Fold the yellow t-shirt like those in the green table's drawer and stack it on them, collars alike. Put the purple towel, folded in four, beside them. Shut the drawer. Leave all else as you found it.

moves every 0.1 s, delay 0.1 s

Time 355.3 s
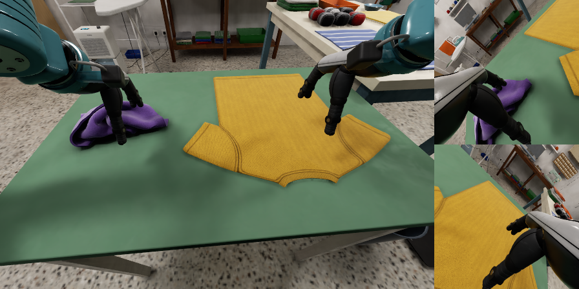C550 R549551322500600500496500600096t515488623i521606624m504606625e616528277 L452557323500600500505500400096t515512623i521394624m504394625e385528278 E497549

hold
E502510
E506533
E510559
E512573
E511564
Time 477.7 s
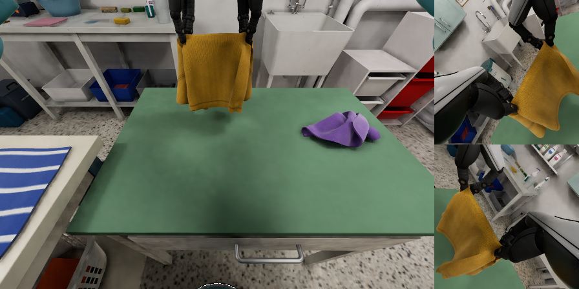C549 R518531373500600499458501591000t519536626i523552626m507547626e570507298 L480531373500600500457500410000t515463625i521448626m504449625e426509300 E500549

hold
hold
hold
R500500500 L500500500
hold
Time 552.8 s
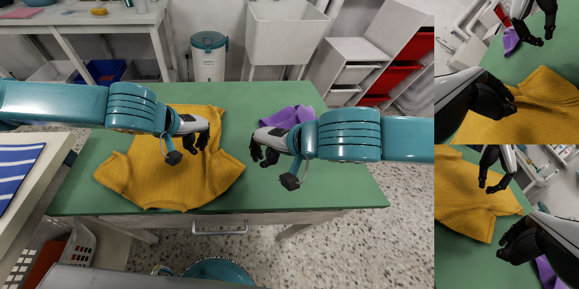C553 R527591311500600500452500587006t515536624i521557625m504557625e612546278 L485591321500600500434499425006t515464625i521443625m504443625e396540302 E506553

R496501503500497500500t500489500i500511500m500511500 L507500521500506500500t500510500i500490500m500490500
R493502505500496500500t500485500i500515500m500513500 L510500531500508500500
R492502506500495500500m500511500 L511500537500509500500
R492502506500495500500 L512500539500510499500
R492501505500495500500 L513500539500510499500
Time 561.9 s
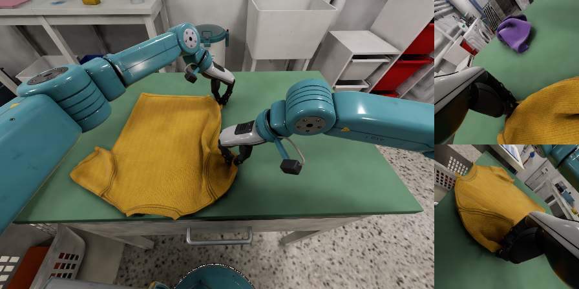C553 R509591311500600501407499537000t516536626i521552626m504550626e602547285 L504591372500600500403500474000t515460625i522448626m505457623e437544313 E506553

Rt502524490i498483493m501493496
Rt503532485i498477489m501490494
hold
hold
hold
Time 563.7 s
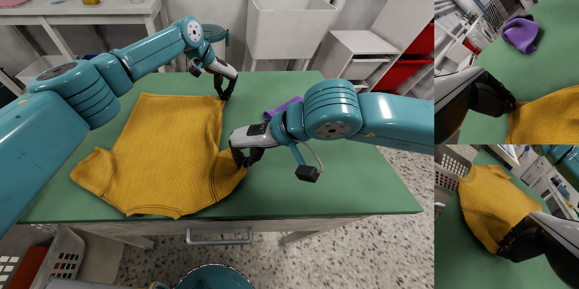C553 R515588307500600500411500545000t515539625i521551626m503546624e608545280 L506588375500600500404500471000t515459624i522448626m505459622e443542312 E506553

R509499494499504500500 L503499505500498500500
R508499495500504499500 L503499504500498500500
R507499496500503499500 L502499503
R505499498500502500500 L502499502
L501500502
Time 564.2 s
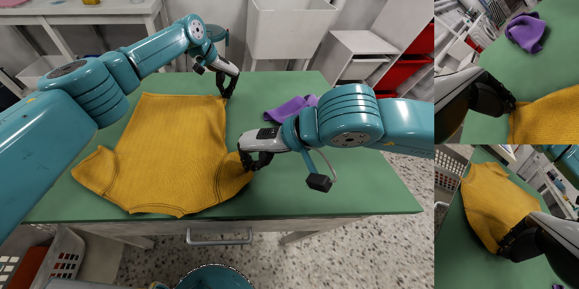C553 R519588305500600499414500551000t515539625i521551626m503546624e611545276 L508588377500600499405500468000t515459624i522448626m505459622e447541312 E506553

hold
hold
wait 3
R500500499
hold
hold
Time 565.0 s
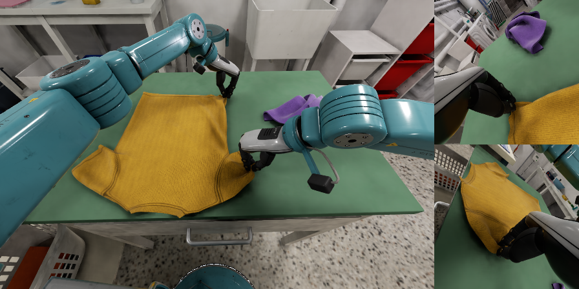C553 R520588305500600499414500551000t515539625i521551626m503546624e611545276 L508588378500600500405500468000t515459624i522448626m505459622e448541312 E506553

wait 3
R497495500 L498498500500500499500
R494489500 L497495500500500498500
R491484500500499500500 L495492500500500498500
R489480500 L494491500500500497500
R488479500500499500500 L493491500500500497500
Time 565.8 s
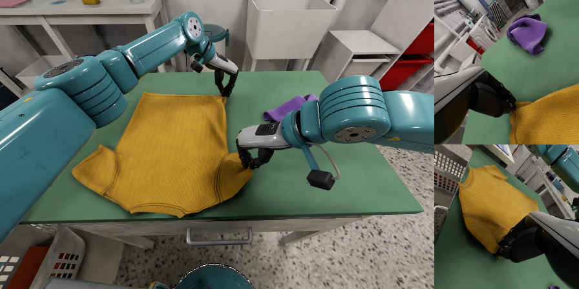C553 R517582305500600499414500550000t515539625i521551626m503546624e608542280 L506585378502600500405502468000t515459624i522448626m505459622e443540313 E506553

R486480500 L492491500500500497500
R485482500500498500500 L491492500501501497500
R483483501500497499500 L490493500501501496500
R481485501500497498500 L489494500500501496500
R479487501500497498500 L489495500500501496500
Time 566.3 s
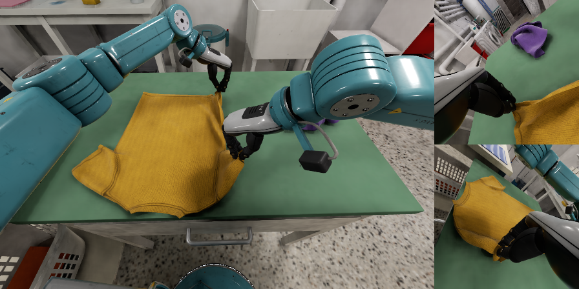C553 R509572305501600499412501547000t515539625i521551626m503546624e599536287 L502581378509600501405509469000t515459624i522448626m505459622e436541313 E506553

R479488501501498498500 L489496500500501496500
R478489501500498498500 L489496501500501496500
R477490501500497497500e474486512 L489497500500501496500
R477491501500497497500e475486510 L488498500500501496500
R477493500500497498500 L488498500500501496500
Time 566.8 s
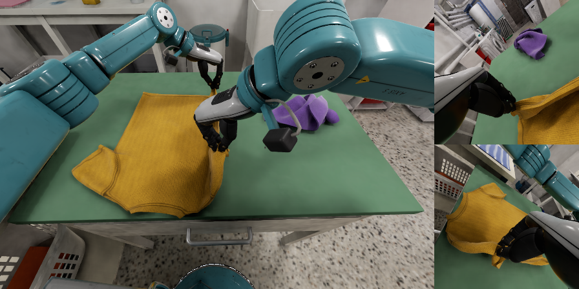C553 R497566306506600500410506543000t515539625i521551626m503546624e586529294 L496579378516599500406516471000t515459624i522448626m505459622e429543312 E506553

R476496500500497498500 L488499500500501496500
R476501501500496497500 L488501500500501495500
R476505501500496497500 L487502501501501495500
R477508501500497498500 L488503501501502495500
R479510501500497498500 L488504500500502496500
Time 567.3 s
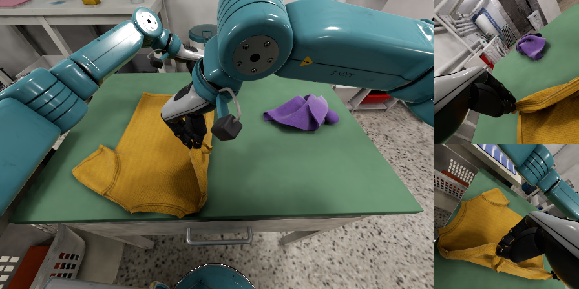C553 R484566306511599500408511537000t515539625i521551626m503546624e572528298 L490579378525597501407524473000t515459624i522448626m505459622e424546311 E506553

R479512501500497498500 L489504500500501496500
R479513500500497498500 L489505500501501496500
R479513500500497497500 L490506500501502496500
R480514500500496497500 L491506500500502495500
R481515500500497498500e478498500 L490506500500502496500
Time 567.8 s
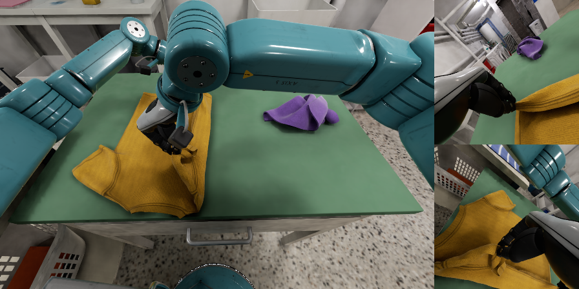C553 R473573307516599500406516531000t515539625i521551626m503546624e558530300 L484581378532595501408532477000t515459624i522448626m505459622e420550310 E506553

R481516501500497498500e479493499 L490506500501501496500
R482516501500497498500 L491507500501501496500
R482516501500497497500 L491508500500501497500
R483517501500497497500 L492508500500502497500
R484517500500497498500 L492508500501501497500
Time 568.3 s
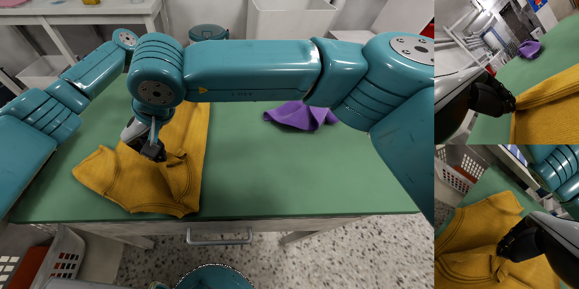C553 R463582307522598500406521526000t515539625i521551626m503546624e546530299 L479585378539592501410538479000t515459624i522448626m505459622e419553308 E506553

R487513500500498499500 L494506500501501497500
R492508501500499499500 L496504501
R496504501 L498502500
R499502500
hold
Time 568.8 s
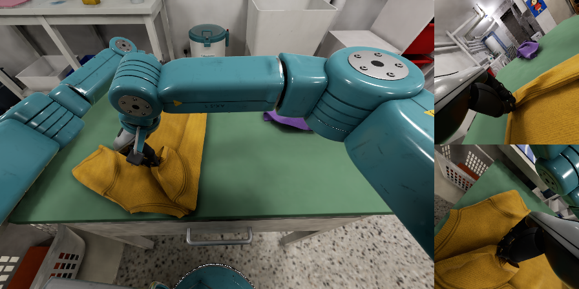C553 R458587308524597501405523523000t515539625i521551626m503546624e542532298 L477587378542591501411542481000t515459624i522448626m505459622e419555308 E506553

hold
hold
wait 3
R499500500499500499500t503529487i498480491m502494497 L499500501500501499500t504473487i497521490m500503498
R498501500t502517493i499491496m502502499 L498499501t502485493i498511495m500494501
Rt500499498i500506499m501512501 Lt501503499i499496499m499487502
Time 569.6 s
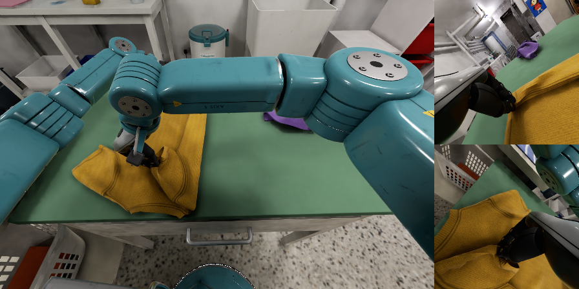C553 R458587308525597500406524523000t515539625i521551626m503547624e541532298 L477587379543590501411542481000t515459624i522448626m504459622e419554308 E506553

Rt500490500i500513500m500518502 L499500500t500512500i499491499m499482503
Rt500487500i500516500m500517501 Lt501514501i500486500m499486502
Ri500511500m501509500 Lt500512501i500490500m500487502
Rt500496500i500503500m501503500 Lt500504501i500496500m501493501
Li500501499
